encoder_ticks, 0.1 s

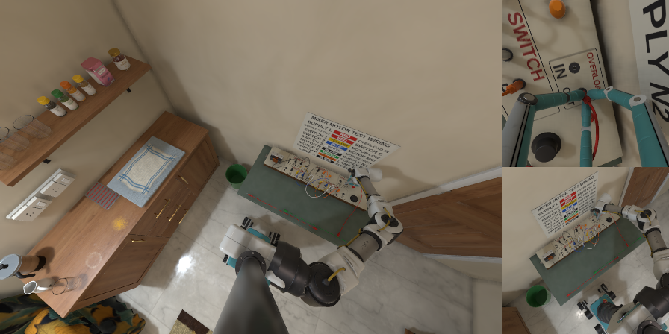R joints 73 38 -105 55 88 -50 65, 722 -417 830, 21 0 -98, 69 -70 15, 5, tips 0 -8 198, 7 5 200, -8 7 200. Torso joints 488. Base. Camera 30 20 1991, 37 20 -91, 46 -89 0
2883,2485,858,2677,3050,1475,2793,5,0,-8,198,7,5,200,-8,7,200,488,0,0,2048

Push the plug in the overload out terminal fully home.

2871,2478,859,2662,3053,1482,2785,30,0,14,190,-21,-12,185,22,-12,184,488,0,0,2048
